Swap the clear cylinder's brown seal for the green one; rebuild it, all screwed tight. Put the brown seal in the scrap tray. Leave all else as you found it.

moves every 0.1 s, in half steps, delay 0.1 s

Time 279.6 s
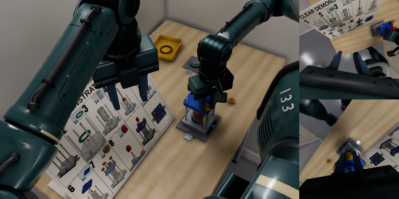C549 R532662379500600500403500476022e584608434 L485602338499600500594500533044e458568270

R502500506500614500500
R502500506502614499500
R503500505502614499500e503512497
R503500505500614500500
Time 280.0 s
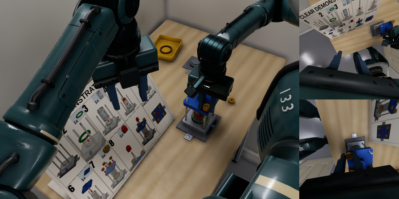C549 R532662379500600500419500559022e585612433 L485602338499600500594500533044e458568270

R503500505500614500500
R505500503499614498500
R505500503499614498500
R505500503499614498500
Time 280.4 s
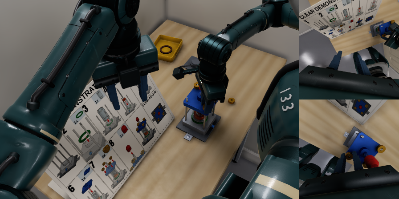C549 R532662379500600500504500600022e586617431 L485602338499600500594500533044e458568270

R505500503499614498500e503516495
R504500501498614501500e504504499
R504500501498614501500e502496501
R504500501498614501500
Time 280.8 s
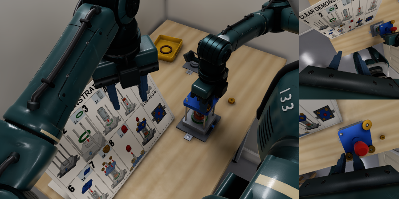C549 R532662380500600500572500569022e586619430 L485602338499600500594500533044e458568270

R504500499498614501500
R502500499498614501500e507520494
R502500499498606501500
R502500499498564501500
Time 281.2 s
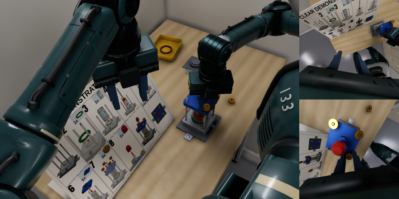C549 R532663380500600500598500479022e587623429 L485602338499600500594500533044e458568270

R502500499500522500500
hold
hold
R500500500500450500515
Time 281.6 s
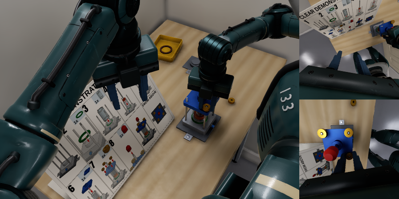C549 R532663380500600500592500461022e587624429 L485602338499600500594500533044e458568270

R500500500500402500506
R500500500500386500500
R500500500500384500500e497472511
R500500500500386500500
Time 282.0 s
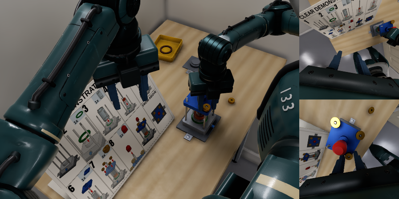C549 R532663380500600500596500530028e586619431 L485602338499600500594500533044e458568270

R500500500500386500500
R500500500500384500500
R500500500500384500500
R500500500502386499500
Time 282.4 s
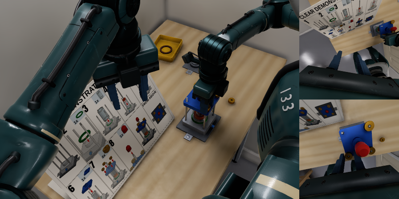C549 R532663380500600500548500588028e586616432 L485602338499600500594500533044e458568270

R500500500502386499500e496476507
R500500500500384500500
R500498500500386500500
R500500500500386500500
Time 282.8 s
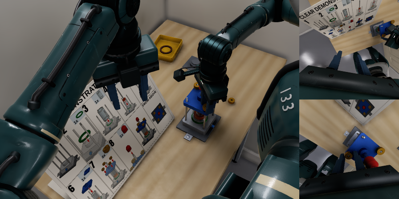C549 R532663380500600500463500593028e585611433 L485602338499600500594500533044e458568270

R500500500500384500500
R500500500502384499500
R500500500502386499500e495480503
R500500500500386500500
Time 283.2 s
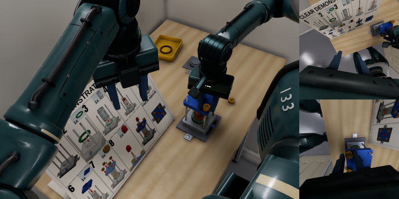C549 R532663380500600500405500530028e585608434 L485602338499600500594500533044e458568270

R500500500500386500500
R500500500500386500500
R500500500502384499500
R500500500502384499500e494480502
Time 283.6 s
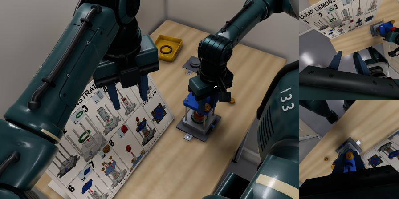C549 R532663380500600500416500446028e584604434 L485602338499600500594500533044e458568270

R500498500500384500500
R500498500500386500500
R500500500500386500500
R500500500500386500500
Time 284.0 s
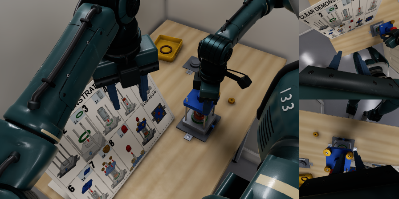C549 R532663380500600500499500400028e583600435 L485602338499600500594500533044e458568270

R500500500500394500500
R500500500500434500500e496486499
R500500500500476500500
hold
